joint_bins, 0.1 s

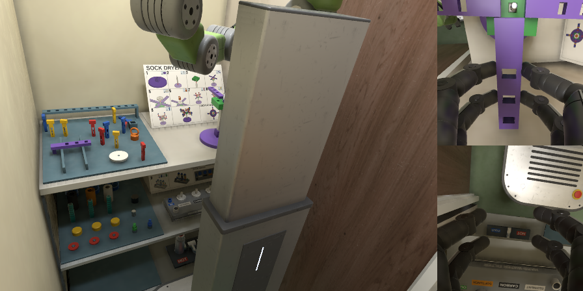R joints -4 -16 -4 81 155 88 58, 215 -187 665, -21 0 -98, -17 99 3, 50, tips 18 -33 147, 18 33 147, -18 33 147, -18 -33 147. L joints -53 50 30 28 127 136 -2, 453 -286 1125, 4 0 -100, 100 -6 4, 20, tips 18 16 146, 18 -19 146, -18 -19 146, -18 17 146. Torso joints 832. Base. Camera -535 404 1469, 74 -46 -49, -46 -88 13

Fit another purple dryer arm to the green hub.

128 128 128 128 128 128 128 101 128 128 128 128 128 128 128 128 128 128 128 128 128 128 122 130 132 122 133 10 128 128 128 128 128 128 128 128 128 128 128 128 128 128 128 128
